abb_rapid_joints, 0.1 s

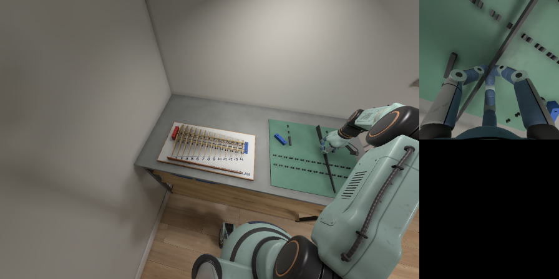R joints 30 59 67 -1 49 -120, 543 -336 40, 0 -5 -100, 0 100 -5, 0, tips 0 -9 147, 6 5 145, -5 5 146. Torso joints 319. Base. Camera 37 224 737, 53 11 -84, 20 -98 0
MoveAbsJ [30.3,59.0,67.4,-0.5,48.6,-120.0], vmax, fine, tool0;
g_MoveTo 0.4;
Set_thumb [0.0,-9.4,147.2];
Set_index [6.4,4.9,145.3];
Set_middle [-5.1,5.0,145.9];
Set_torso [318.6];
Set_base [0.0,0.0,0.0];

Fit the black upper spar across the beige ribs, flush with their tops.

MoveAbsJ [30.3,57.7,67.6,-0.5,49.8,-120.1], vmax, fine, tool0;
g_MoveTo 4.2;
Set_thumb [0.0,8.1,137.1];
Set_index [-7.5,-6.7,135.2];
Set_middle [8.9,-8.9,133.9];
Set_base [-0.1,0.0,0.0];
